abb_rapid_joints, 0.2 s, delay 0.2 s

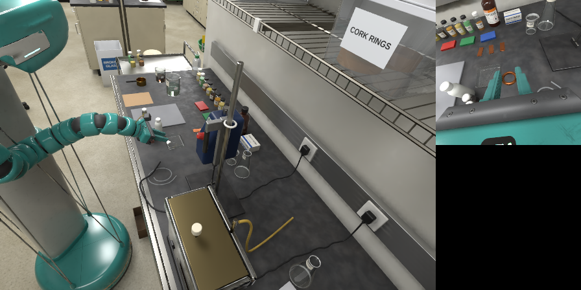R joints -60 5 -29 32 -51 -23 -23, 413 333 1043, 58 61 -54, 73 -68 1, 29. Torso joints 772. Camera 857 -380 1785, -19 71 -68, 93 36 12
MoveAbsJ [-60.5,4.9,-28.8,32.0,-51.4,-22.6,-22.7], vmax, fine, tool0;
g_MoveTo 28.7;
Set_torso [772.2];

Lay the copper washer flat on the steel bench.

MoveAbsJ [-55.1,1.9,-29.4,29.2,-48.3,-18.8,-18.7], vmax, fine, tool0;
g_MoveTo 23.4;
